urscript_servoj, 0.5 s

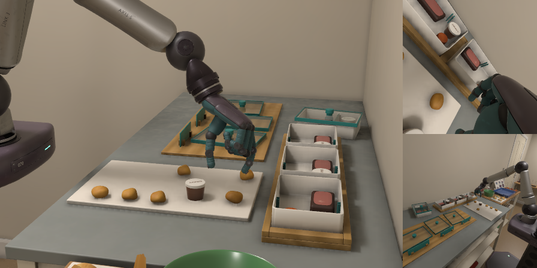R joints 12 31 12 91 -30 28 10, 630 -60 951, -8 -26 -96, 99 6 -10, 34, tips 15 13 124, 15 80 125, 7 43 74, -10 40 66, -22 39 60. Torso joints 631. Base. Camera 800 -1045 1322, -21 93 -30, 97 22 0
servoj([0.2078, 0.5334, 0.2033, 1.5950, -0.5317, 0.4930, 0.1808])
rq_move(166)
set_thumb([0.015, 0.013, 0.124])
set_index([0.015, 0.080, 0.125])
set_middle([0.007, 0.043, 0.074])
set_ring([-0.010, 0.040, 0.066])
set_little([-0.022, 0.039, 0.060])
set_torso([0.631])
set_base([0.000, 0.000, 0.0000])

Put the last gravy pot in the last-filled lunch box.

servoj([-0.2676, 0.4271, -0.1831, 1.8167, -0.9008, 0.5702, 1.0108])
set_index([0.015, 0.081, 0.125])
set_little([-0.021, 0.039, 0.059])
set_base([0.000, 0.000, -0.0001])
